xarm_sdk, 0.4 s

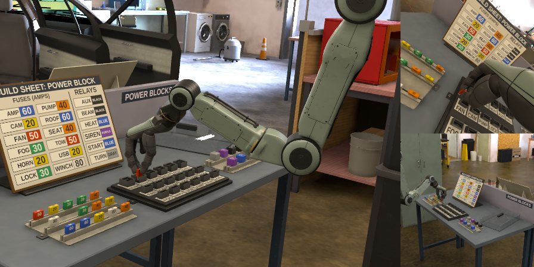R 578 190 95, 0 0 -100, 100 3 0, 2, tips 20 45 148, 31 66 150, 9 67 149, -13 52 68. Base. Camera -454 1342 613, 57 -78 -25, -80 -60 8
arm.set_servo_cartesian([577.9, 189.9, 95.3, -180.0, -0.2, 91.7])
arm.set_gripper_position(18)
arm.move_thumb(20.4, 45.0, 147.6)
arm.move_index(31.3, 66.2, 149.6)
arm.move_middle(9.4, 67.0, 149.1)
arm.move_ring(-13.4, 52.0, 67.6)
base.move(0.0, 0.0, 0.0)

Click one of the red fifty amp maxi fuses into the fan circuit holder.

arm.set_servo_cartesian([579.6, 155.7, 75.8, -180.0, -0.2, 91.7])
arm.set_gripper_position(0)
arm.move_thumb(23.8, 73.3, 135.3)
arm.move_index(27.6, 50.4, 142.9)
arm.move_middle(7.1, 52.1, 141.2)
arm.move_ring(-13.4, 52.1, 67.7)
